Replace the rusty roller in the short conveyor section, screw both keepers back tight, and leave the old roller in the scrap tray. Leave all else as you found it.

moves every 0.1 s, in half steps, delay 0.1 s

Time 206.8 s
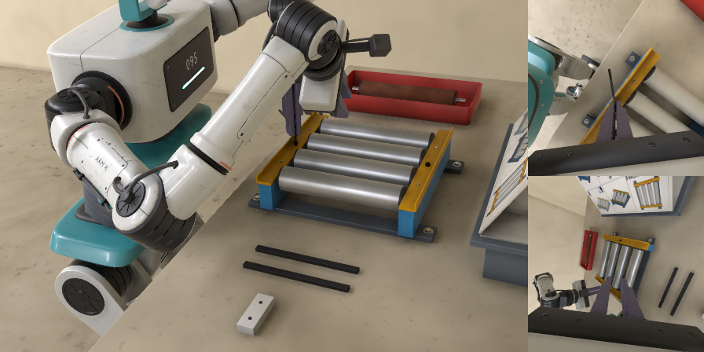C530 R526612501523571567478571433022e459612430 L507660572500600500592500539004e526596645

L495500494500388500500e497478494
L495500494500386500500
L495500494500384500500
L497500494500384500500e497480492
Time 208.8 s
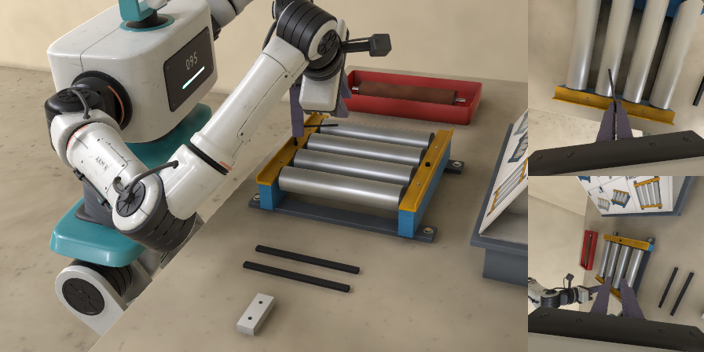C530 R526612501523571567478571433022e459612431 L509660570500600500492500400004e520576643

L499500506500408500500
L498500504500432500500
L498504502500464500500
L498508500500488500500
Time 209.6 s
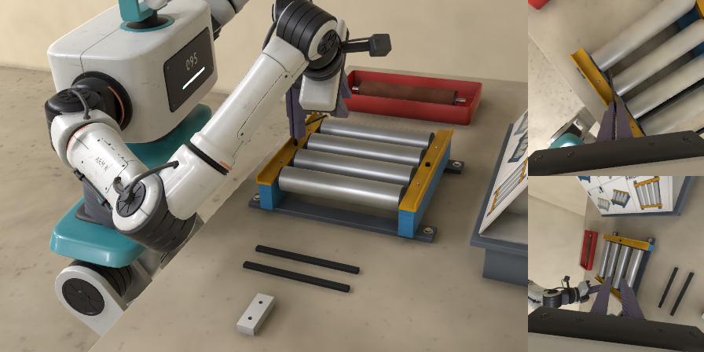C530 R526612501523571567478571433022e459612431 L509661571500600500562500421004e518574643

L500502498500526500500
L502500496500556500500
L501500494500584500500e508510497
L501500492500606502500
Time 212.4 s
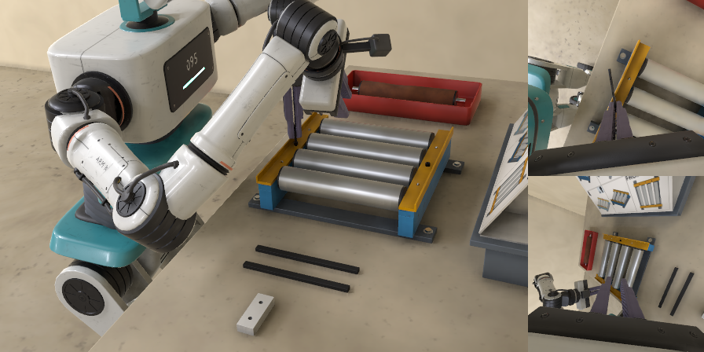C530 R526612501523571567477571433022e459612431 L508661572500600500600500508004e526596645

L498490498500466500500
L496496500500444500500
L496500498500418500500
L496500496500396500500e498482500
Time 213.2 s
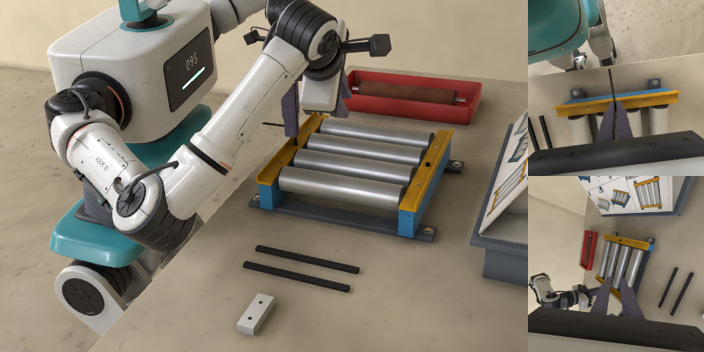C530 R526612501523571567478571433022e459612431 L506660571500600500542500591004e526591643

L499500494500384500500e495476494
L501500492500384500500
L505498493500384500500
L506500495500386500500e495482494
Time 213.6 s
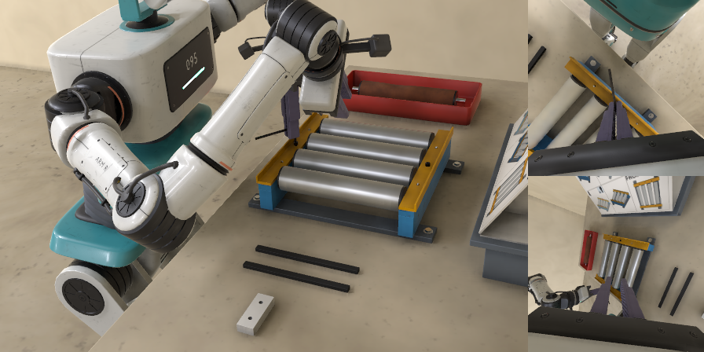C530 R526612501523571567477571433022e459612431 L506660569500600500448500585004e525587642

L506500497500386500500
L506500497500384500500
L506500497500384500500e494480497
L506500499500384500500
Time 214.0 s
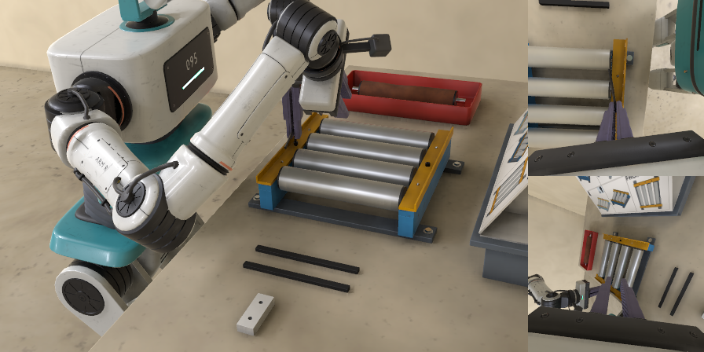C530 R526612501523571567477571433022e459612431 L507660569500600500401500515004e524584641

L506500501500384500500
L506500503500384500500e490480503
L506498503500386500500
L505498506500386500500
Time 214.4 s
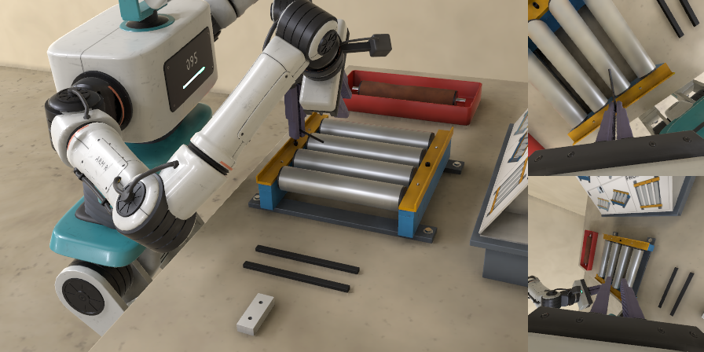C530 R526612501523571567477571433022e459612431 L509660569500600500418500442004e522579641

L503500508500384500500e487480505
L501500506500384500500e485476506
L499500506500386500500
L499500506500390500500
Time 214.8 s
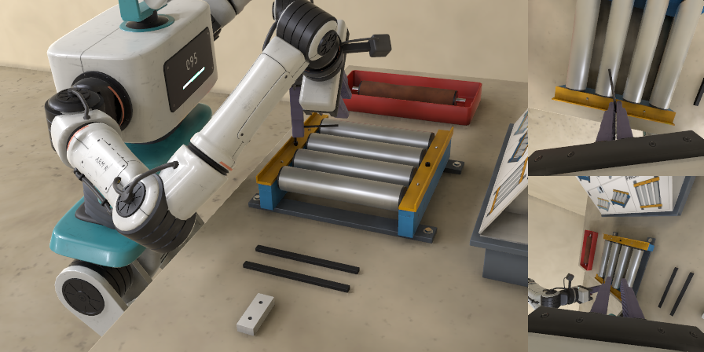C530 R526612501523571567477571433022e459612431 L509660570500600500502500400004e520575642

L499500506500408500500e488482503
L498500504500432500500
L498504502500464500500
L500506500500488500500
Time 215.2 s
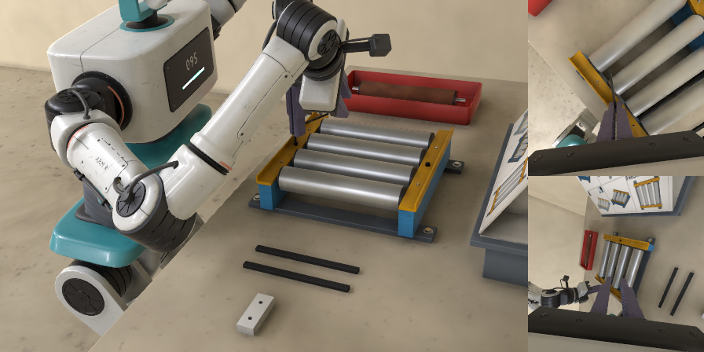C530 R526612501523571567478571433022e459612431 L509660571500600500560500420004e517572643

L500508500
L500508500
hold
hold
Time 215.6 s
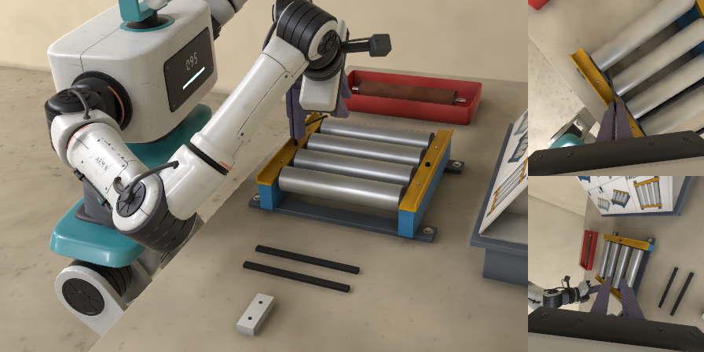C530 R526612501523571567478571433022e459612431 L509662571500600500561500421004e518572642

L500502498500526500500
L502500496500554500500
L501500494500584500500e508510499
L501500494498606500500
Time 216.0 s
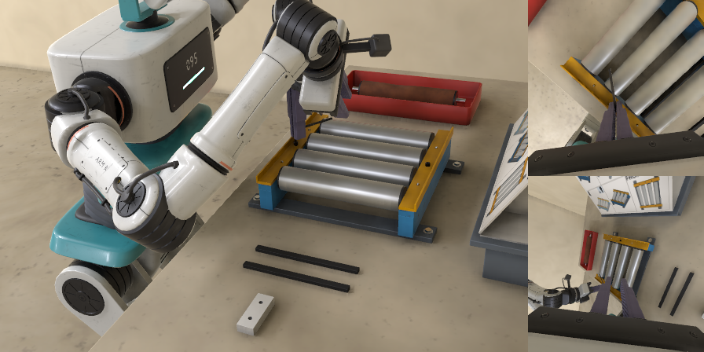C530 R526612501523571567477571433022e459612431 L509662571500600501537501407004e519573642

L499500492498614500500
L497500492500616502500e513518495
L497500492502616502500e513514493
L495500492500616500500e512518495
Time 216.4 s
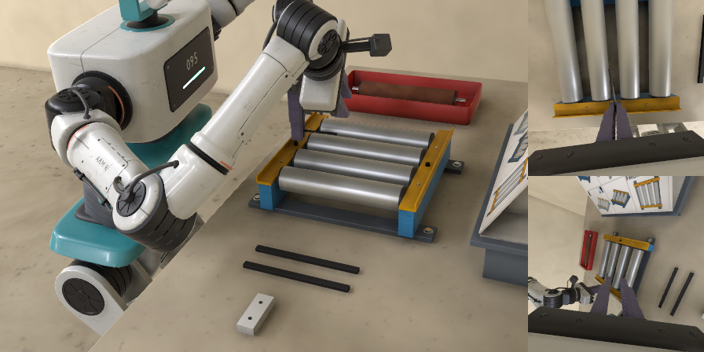C530 R526612501523571567477571433022e459612431 L509662569500600500454500411004e521577642

L493500495498616500500e508518499
L494500497498618500500
L492500497500618500500
L492500499500616500500e508518497
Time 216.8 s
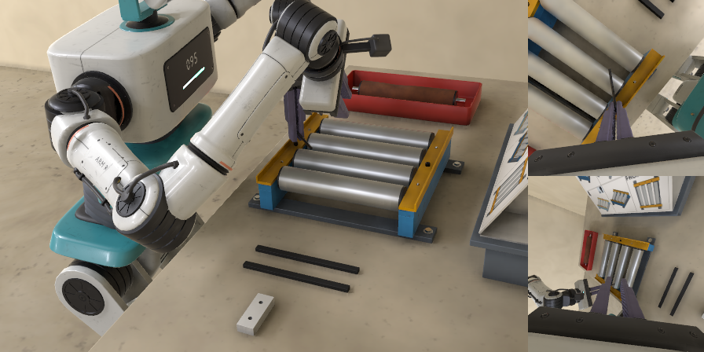C530 R526612501523571567477571433022e459612431 L508662569500600500402500480004e523581641

L492500501500616502500e504512502
L492500503500616502500e504516504
L494500503500616500500e504518504
L494500505500618500500
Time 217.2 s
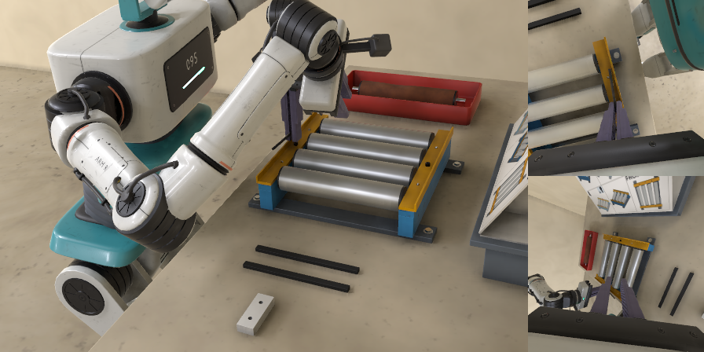C530 R526612501523571567477571433022e459612430 L507662569500600500422500562004e525585641

L496500504500618500500e503518508
L497500506500616502500
L499500506500616502500e501516510
L501500506498616500500
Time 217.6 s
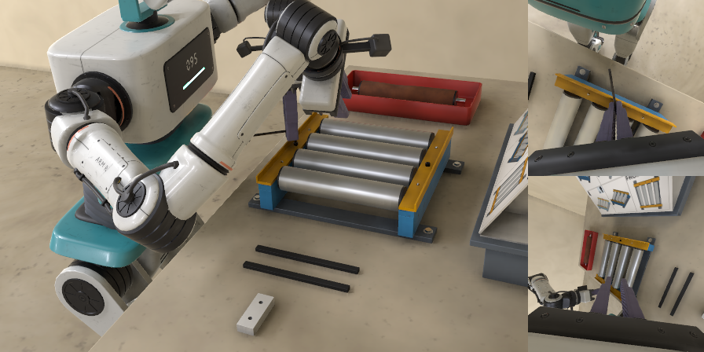C530 R526612501523571567478571433022e459612431 L506662570500600500488500599004e525589642

L503500506498618500500
L503500506500618500500e501516506
L504500504500616500500
L504500502500612500500e502514504
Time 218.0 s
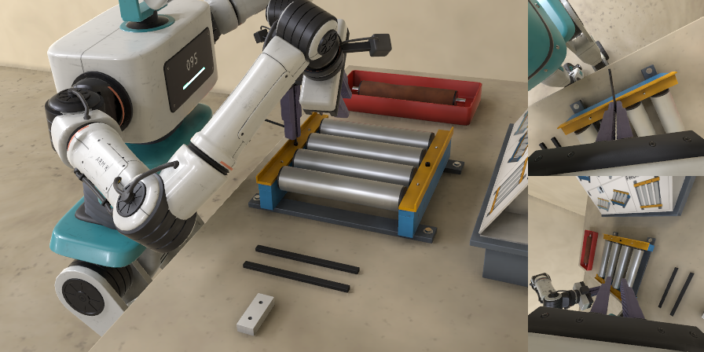C530 R526612501523571567477571433022e459612431 L507662572500600500577500564004e526593644

L504500502500594500500
L504500500500568500500
L502494500500528502500
L500490498500494502500
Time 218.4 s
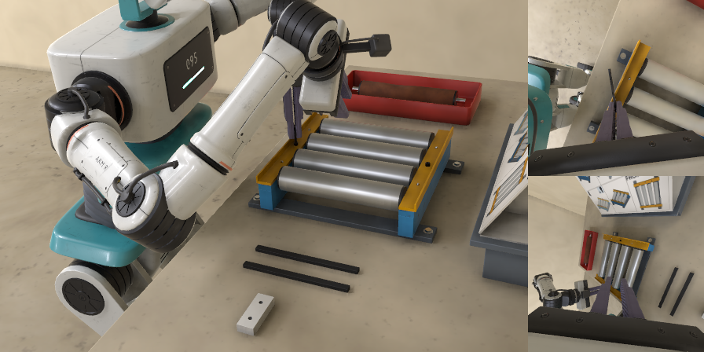C530 R526612501523571567477571433022e459612430 L508662572500600500600500509004e526595645

L498490498500466500500e496482500
L496496498500444498500
L496500498500418500500
L494500499500396500500
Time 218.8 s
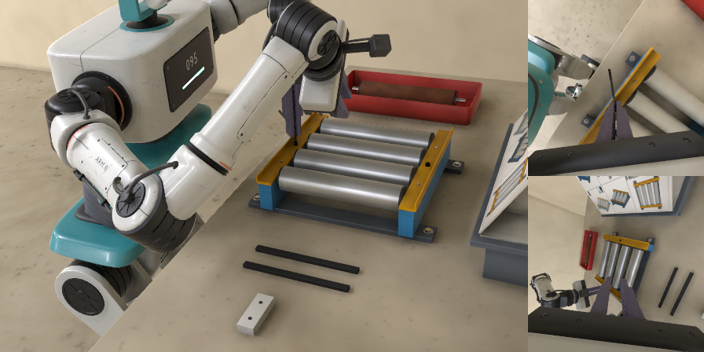C530 R526612501523571567477571433022e459612430 L507660572500600500592500540004e525593645

L496500496500386500500e497482494
L495500494500386500500
L497500492500386500500
L499500492500384500500e497478490
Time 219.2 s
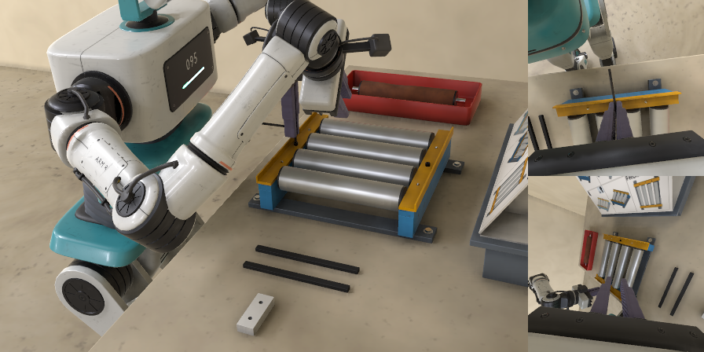C530 R526612501523571567478571433022e459612431 L506660571500600500541500591004e525590644

L501500494500384500500e495476492
L501500494500384500500
L503500494500384500500
L506500495500386500500e493476493
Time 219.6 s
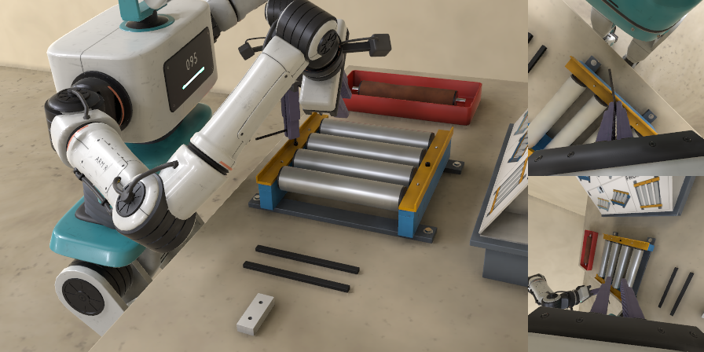C530 R526612501523571567478571433022e459612431 L506660569500600500447500585004e525586642

L506498495500386500500
L506498497500384500500
L506500499500384500500
L506500501500386500500e492480499
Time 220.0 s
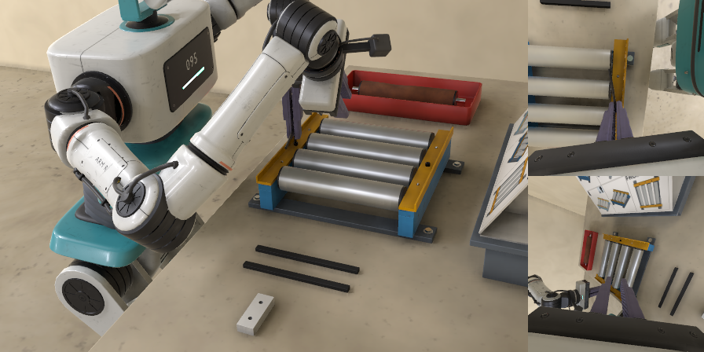C530 R526612501523571567477571433022e459612431 L507660568500600500401500514004e524582641

L506500501500386500500
L506500501500384500500e490480501
L507500505500384500500
L505500506500384500500e487480505
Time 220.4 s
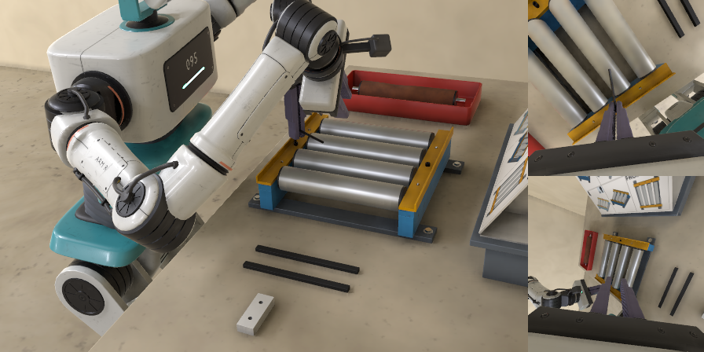C530 R526612501523571567477571433022e459612430 L509660569500600500419500442004e522578641

L503500506500384500500
L501498506500386500500
L501498506500386500500e487478505
L499500508500388500500
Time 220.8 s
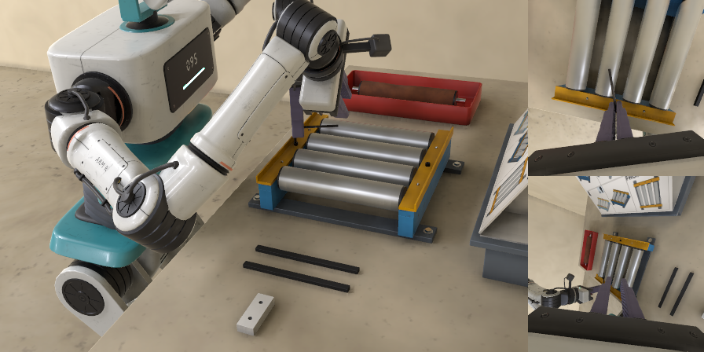C530 R526612501523571567477571433022e459612431 L509660570500600501503501400004e519574642

L499500506500408500500
L498502504500434500500e490484501
L498504500500464500500
L500506500500488498500
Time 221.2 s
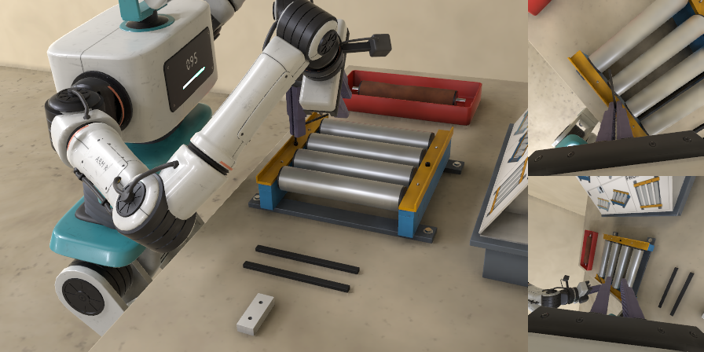C530 R526612501523571567477571433022e459612431 L509660571499600500560501420004e517570642

L500508500
L500508500
hold
hold
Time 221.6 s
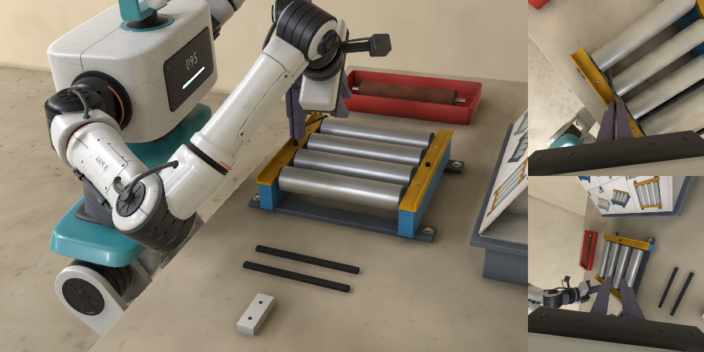C530 R526612501523571567478571433022e459612431 L509662571500600500562500421004e517570642

L500502498500524500500
L502500496500554502500
L501500494498584502500
L501500492498606500500e510520501
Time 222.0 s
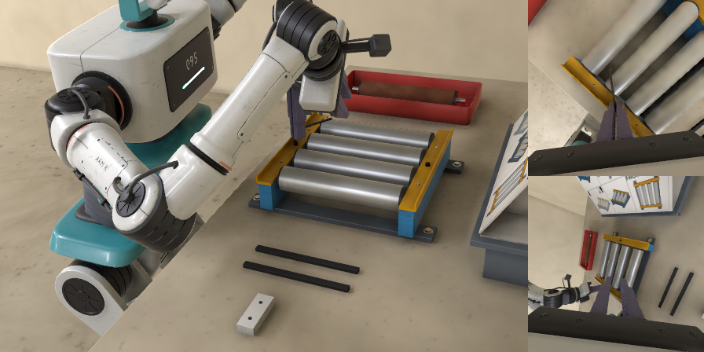C530 R526612501523571567477571433022e459612430 L509662571500600501538501408004e518571642

L499500492498616500500e510516497
L497500492500616500500e512516497
L497500492500616500500e514520497
L495500492500616500500e514522497
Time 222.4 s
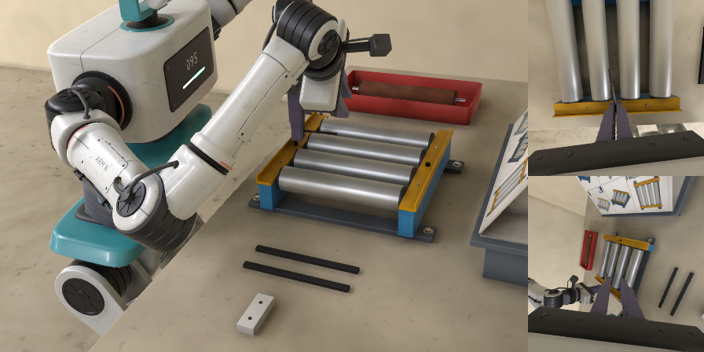C530 R526612501523571567477571433022e459612431 L509662570500600500455501411004e520575641

L493500495500616502500e512522499
L493500495500616502500
L494500497498616502500e506518501
L492500499498618500500
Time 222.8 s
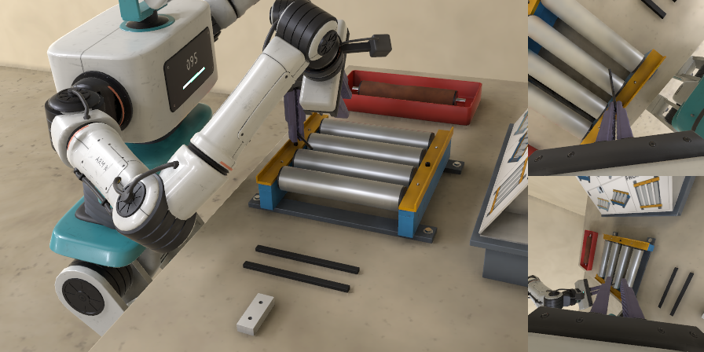C530 R526612501523571567477571433022e459612431 L508662569500600501402500478004e523580640

L492500501498618500500
L492500501500616500500e506518503
L494500503500616500500e504514504
L494500505500616500500
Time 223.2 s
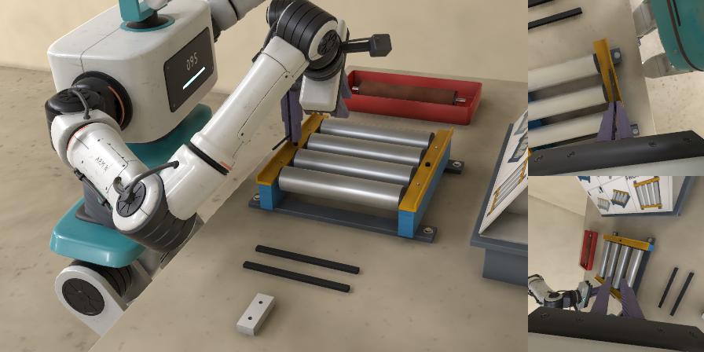C530 R526612501523571567477571433022e459612431 L507662569501600500421500562004e524584641

L496500504500616502500
L497500506500616502500e501516508
L499500506500616500500
L501500506498618500500
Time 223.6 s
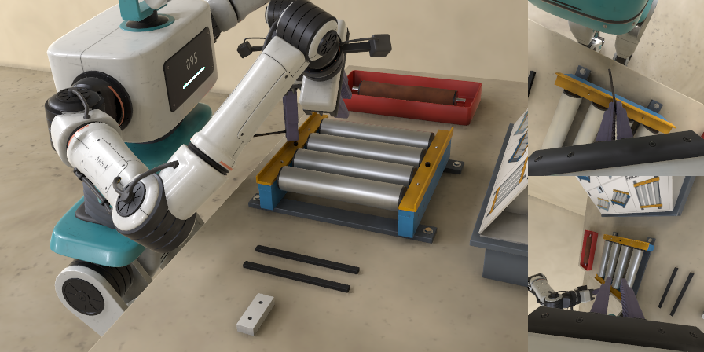C530 R526612501523571567477571433022e459612430 L506662570500600500486500599004e525587642

L503500506500618500500e501516510
L503500506500616500500
L504500504500616500500
L504500504500614502500e501514506
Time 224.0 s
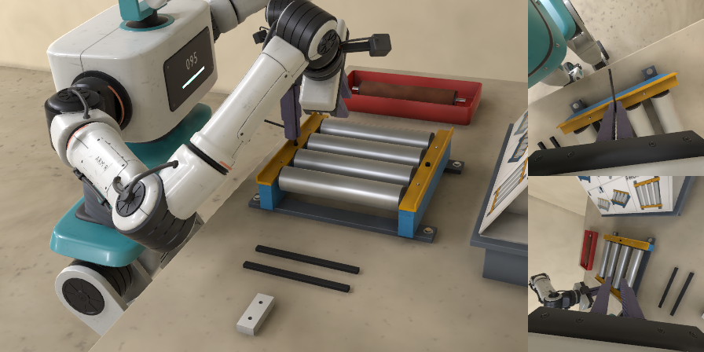C530 R526612501523571567478571433022e459612430 L507662572500600500575500566004e525591644

L504500502500594502500
L504500500500566500500
L502494500
L500490498498494500500
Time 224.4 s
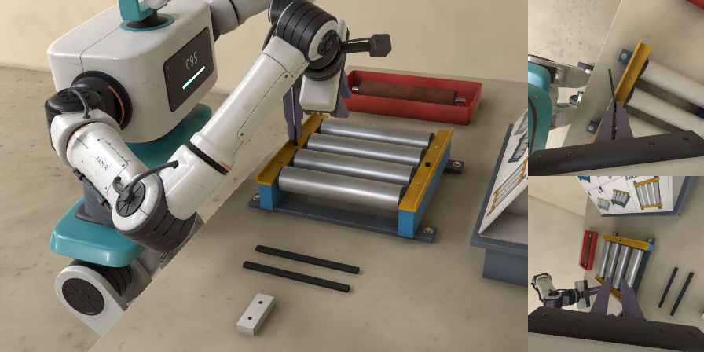C530 R526612501523571567477571433022e459612430 L508662572500600500599500510004e526594645

L498490498498466500500
L496496500500444500500e496486500
L496500498502418500500
L494500497500396500500
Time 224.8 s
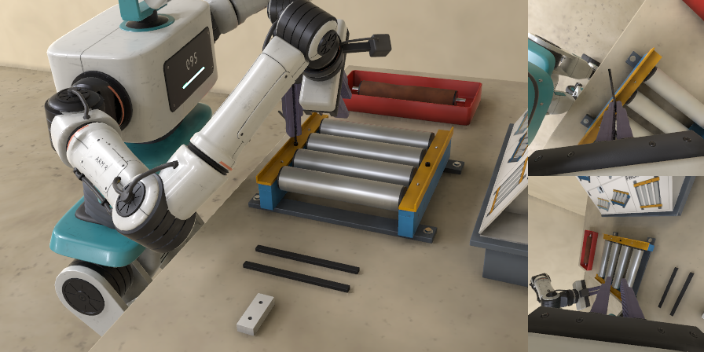C530 R526612501523571567477571433022e459612430 L507660572500600500591500541004e525593645

L495500494500388500500e498480496
L495500494500386500500
L497500492500384500500
L499500494500384500500e497480492
